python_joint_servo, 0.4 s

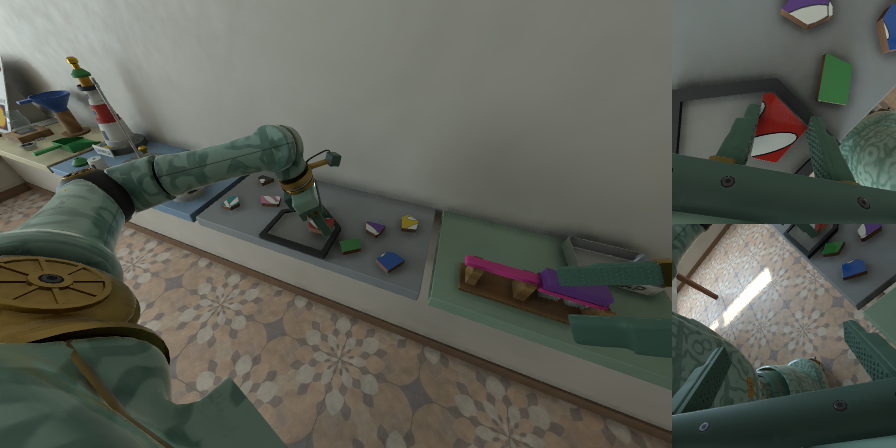R joints 72 32 -31 116 -106 106 -32, 434 -54 229, -19 80 -57, 92 -6 -39, 110. L joints 56 72 -39 115 108 -91 22, 509 338 46, 28 -25 -93, -66 -75 1, 46. Torso joints 198. Camera 196 52 436, 57 46 -68, 62 -78 0
right.servo_j([1.256, 0.555, -0.548, 2.023, -1.843, 1.856, -0.560])
right.gripper.move(0.110)
left.servo_j([0.972, 1.263, -0.686, 2.011, 1.892, -1.589, 0.376])
left.gripper.move(0.046)
torso.move(0.198)

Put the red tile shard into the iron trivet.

left.servo_j([0.952, 1.268, -0.687, 2.020, 1.865, -1.564, 0.369])
left.gripper.move(0.041)
